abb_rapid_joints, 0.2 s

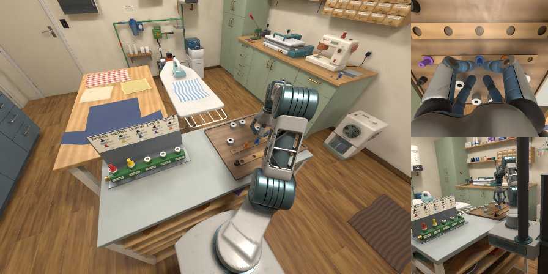R joints 62 -24 26 93 0 61 -84, 465 -401 95, 0 0 -100, 69 72 0, 29, tips 0 -24 157, 25 0 157, 0 24 157, -24 0 157. Torso joints 590. Base. Head -23 46. Camera 14 132 704, 64 -27 -72, -39 -92 0
MoveAbsJ [62.2,-24.2,25.7,93.1,-0.4,61.0,-83.7], vmax, fine, tool0;
g_MoveTo 29.0;
Set_thumb [0.0,-24.1,157.2];
Set_index [24.5,0.0,157.0];
Set_middle [0.0,23.9,157.4];
Set_ring [-24.3,0.0,157.4];
Set_torso [590.4];
Set_base [0.0,0.0,0.0];
Set_head [-22.9,45.8];

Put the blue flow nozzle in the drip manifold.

MoveAbsJ [62.3,-24.4,28.1,95.2,-0.4,56.6,-83.7], vmax, fine, tool0;
g_MoveTo 29.4;
Set_thumb [0.0,-23.5,157.5];
Set_index [24.2,0.0,156.7];
Set_middle [0.0,24.2,157.6];
Set_ring [-23.8,0.0,157.0];
